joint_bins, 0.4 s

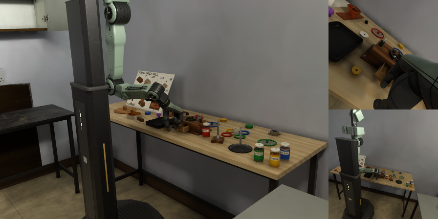R joints 79 -16 114 37 -93 -81, 253 -231 868, 0 1 -100, 100 10 0, 16, tips 20 31 148, 20 81 150, 8 52 90, -13 48 80. Torso joints 775. Base. Camera -721 -1520 1391, 56 79 -25, 81 -59 -3

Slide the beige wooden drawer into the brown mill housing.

101 131 120 124 148 147 36 128 128 128 127 130 128 128 128 128 128 128 128 128 128 128 128
